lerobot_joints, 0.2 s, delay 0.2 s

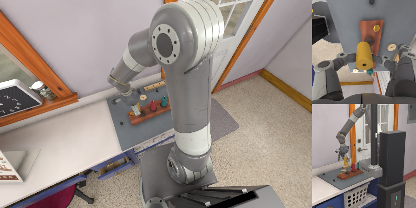R joints -7 18 22 124 -37 51 27, 458 150 999, 6 -16 -99, 99 11 4, 36, tips 0 -31 158, 30 102 174, 0 29 159, -30 100 175. Torso joints 803. Base. Head -15 56. Camera 9 138 1661, 55 -14 -82, -25 -97 0
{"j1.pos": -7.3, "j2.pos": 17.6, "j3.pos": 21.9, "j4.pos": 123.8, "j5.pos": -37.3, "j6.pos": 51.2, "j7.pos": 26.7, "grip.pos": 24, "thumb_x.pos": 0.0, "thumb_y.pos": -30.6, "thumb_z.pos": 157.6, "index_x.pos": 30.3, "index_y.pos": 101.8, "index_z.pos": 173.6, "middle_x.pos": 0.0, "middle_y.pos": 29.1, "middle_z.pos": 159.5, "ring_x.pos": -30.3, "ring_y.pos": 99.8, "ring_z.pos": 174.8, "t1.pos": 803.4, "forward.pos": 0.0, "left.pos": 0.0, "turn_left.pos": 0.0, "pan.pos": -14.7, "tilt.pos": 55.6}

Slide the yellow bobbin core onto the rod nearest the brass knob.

{"j1.pos": -2.1, "j2.pos": 18.2, "j3.pos": 19.7, "j4.pos": 119.7, "j5.pos": -37.1, "j6.pos": 53.5, "j7.pos": 17.3, "grip.pos": 14, "thumb_x.pos": 0.0, "thumb_y.pos": -23.2, "thumb_z.pos": 154.8, "index_x.pos": 30.3, "index_y.pos": 101.5, "index_z.pos": 173.8, "middle_x.pos": 0.0, "middle_y.pos": 15.9, "middle_z.pos": 154.0, "ring_x.pos": -30.3, "ring_y.pos": 99.5, "ring_z.pos": 174.9, "t1.pos": 803.4, "forward.pos": 0.0, "left.pos": 0.0, "turn_left.pos": 0.0, "pan.pos": -14.6, "tilt.pos": 55.6}
